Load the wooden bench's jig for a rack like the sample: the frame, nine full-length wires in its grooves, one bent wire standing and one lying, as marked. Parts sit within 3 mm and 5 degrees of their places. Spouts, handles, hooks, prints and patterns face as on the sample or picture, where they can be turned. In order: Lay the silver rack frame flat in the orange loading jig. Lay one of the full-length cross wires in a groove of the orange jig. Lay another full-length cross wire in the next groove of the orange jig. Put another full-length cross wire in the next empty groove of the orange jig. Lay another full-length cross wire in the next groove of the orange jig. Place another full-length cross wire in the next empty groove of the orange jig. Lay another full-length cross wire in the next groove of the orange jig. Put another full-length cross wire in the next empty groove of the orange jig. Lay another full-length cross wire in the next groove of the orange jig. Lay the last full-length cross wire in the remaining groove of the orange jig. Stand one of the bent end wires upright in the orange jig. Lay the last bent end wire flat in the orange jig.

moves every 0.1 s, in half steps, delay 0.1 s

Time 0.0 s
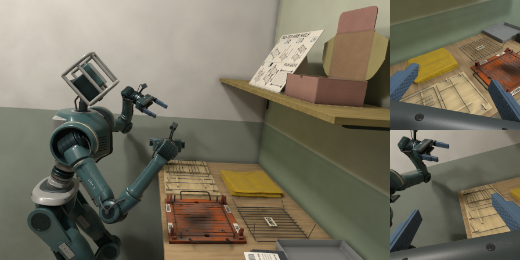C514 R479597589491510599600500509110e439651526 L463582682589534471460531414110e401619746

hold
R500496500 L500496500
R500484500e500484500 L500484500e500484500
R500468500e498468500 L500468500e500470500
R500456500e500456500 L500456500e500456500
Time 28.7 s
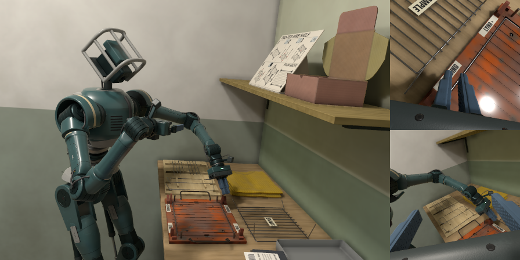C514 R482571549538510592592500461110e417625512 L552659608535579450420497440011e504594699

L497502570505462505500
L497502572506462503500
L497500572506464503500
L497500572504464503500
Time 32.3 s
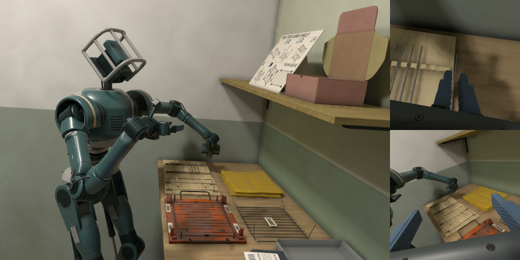C514 R482571549538510592592500461110e417625512 L537661750498572569600500503011e477584734

L501518508e507508493
hold
hold
hold
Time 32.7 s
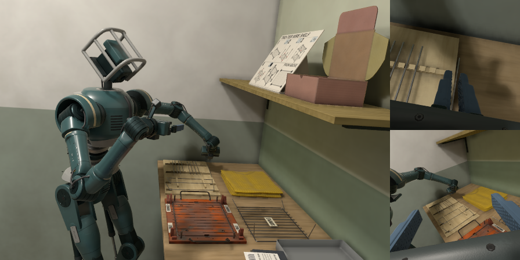C514 R482571549538510592592500461110e417625512 L537665752496571570600500506011e479586732

L506514503496500499500
L509532505492498501500
L510544503492500501500
L510546503
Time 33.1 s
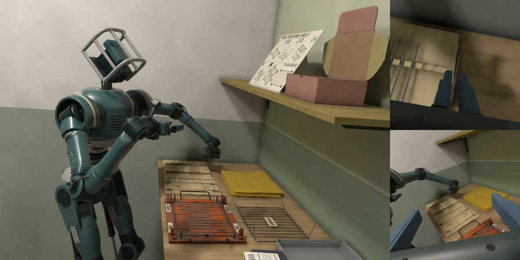C514 R482571549538510592592500461110e417625512 L539669752495574567600500507011e480587731

L504538503498500500500
L502526500
L500514500
L500506500
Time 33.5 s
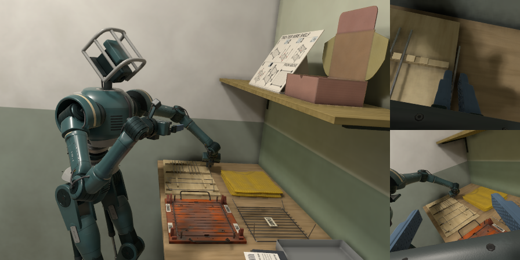C514 R482571549538510592592500461110e417625512 L539677753496575566600500507011e482591728

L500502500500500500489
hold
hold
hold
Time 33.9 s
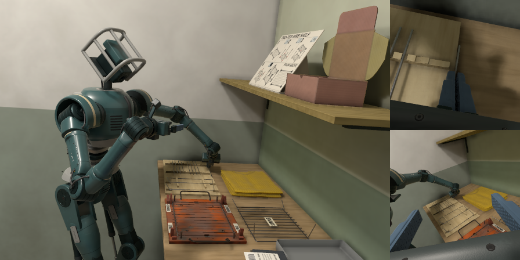C514 R482571549538510592592500461110e417625512 L539677753495575566600500507002e482592728

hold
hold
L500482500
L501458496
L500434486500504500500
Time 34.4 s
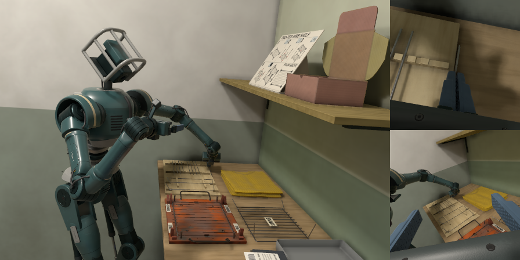C514 R482571549538510592592500461110e417625512 L539674753496575566600500507002e482591729

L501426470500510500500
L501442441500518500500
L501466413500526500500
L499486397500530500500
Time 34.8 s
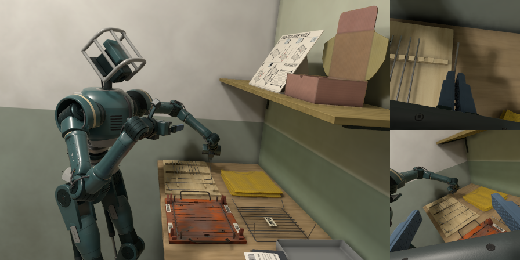C514 R482571549538510592592500461110e417625512 L539661743503575566600499496001e478584733

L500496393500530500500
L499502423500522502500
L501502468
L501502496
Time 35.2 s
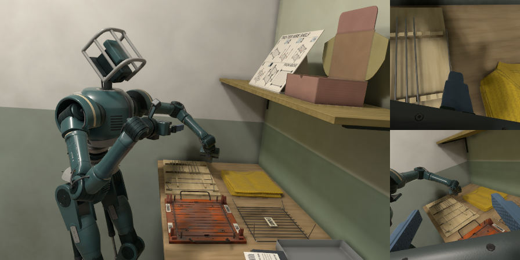C514 R482571549538510592592500461110e417625512 L539660724515575564597500477000e479585732

hold
L500500502500500500511
L500500516502494500500
L499502534502488500500
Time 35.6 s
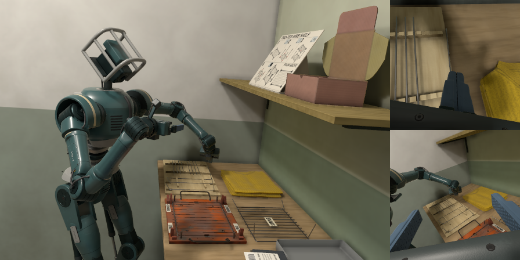C514 R482571549538510592592500461110e417625512 L539660724515575565597500478004e479585732

L498506554502480498500
L497508570504476499500
L499510575504474499500
L497510572504474499500
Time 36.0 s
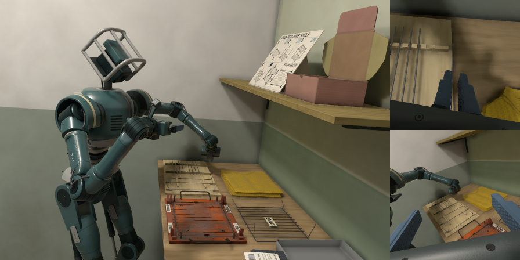C514 R482571549538510592592500461110e417625512 L539661737505573568600500493011e479585732

L498514554504482501500
L499518534502488500500
L500512516
hold
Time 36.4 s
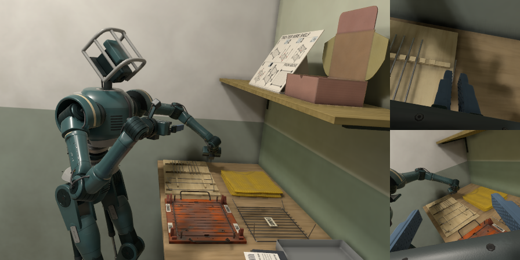C514 R482571549538510592592500461110e417625512 L539664748495572569600500507011e480587731

hold
L502514486498500500500
L504530472496500499500
L505542466494502499500
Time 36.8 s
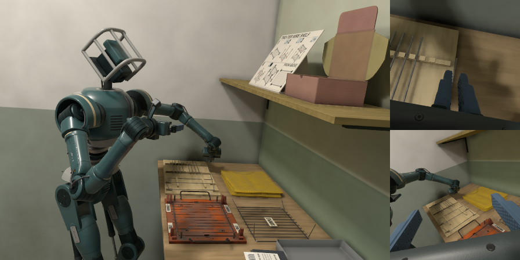C514 R482571549538510592592500461110e417625512 L539667746496573569600500507011e480588731

L504546470
L503542482498500500500
L501532494
L500518500
